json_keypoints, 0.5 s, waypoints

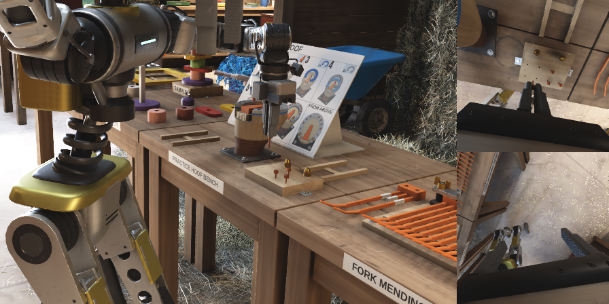R 352 -381 383, 0 0 -100, 0 -100 0, 110. L 322 216 119, 0 0 -100, 72 -69 0, 7. Base. Camera 519 -1034 452, -22 93 -29, 97 24 4
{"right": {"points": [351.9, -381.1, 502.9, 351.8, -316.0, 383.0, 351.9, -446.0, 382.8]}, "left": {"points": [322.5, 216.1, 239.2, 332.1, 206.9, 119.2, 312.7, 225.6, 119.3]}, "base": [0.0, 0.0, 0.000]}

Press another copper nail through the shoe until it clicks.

{"right": {"points": [351.6, -380.9, 503.1, 351.6, -315.8, 383.2, 351.7, -445.8, 383.0]}, "left": {"points": [314.8, 378.6, 322.2, 321.5, 372.0, 202.2, 307.1, 385.9, 202.3]}, "base": [0.0, 0.1, 0.000]}
